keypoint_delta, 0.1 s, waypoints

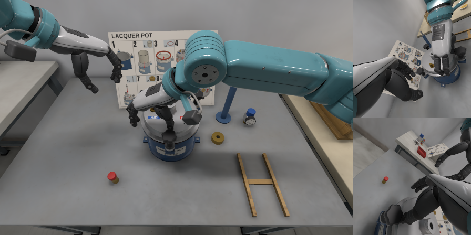R -60 335 254, 0 100 0, -97 0 26, 81, tips 10 3 125, 22 99 125, 4 99 125. L -177 249 323, 0 100 0, -70 0 -72, 42, tips 15 -18 125, 21 -75 125, 4 -75 125. Base. Head 0 50. Camera 1282, 0 77 64, 100 0 0

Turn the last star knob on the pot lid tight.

R503501473508500494492500505t503490499m500500500 L500500500497501497504500502t500501500i500499500m500500500 B500500501 E500498
